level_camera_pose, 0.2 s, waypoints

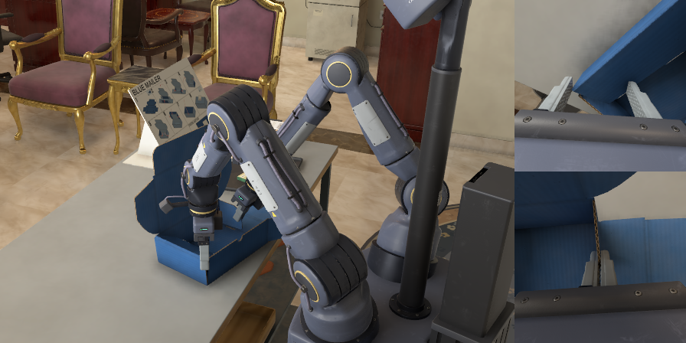R -30 895 1555, -37 89 26, 59 0 81, 2. L -109 873 1325, 1 100 1, -10 -1 99, 78. Base. Camera 945, 1 44 90, 100 -2 0
R493724639463589526559500581002 L473718581501600501490499599078 B500500500

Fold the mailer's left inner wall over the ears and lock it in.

R493725639465590526560500580000 L470719582500600500506500600071
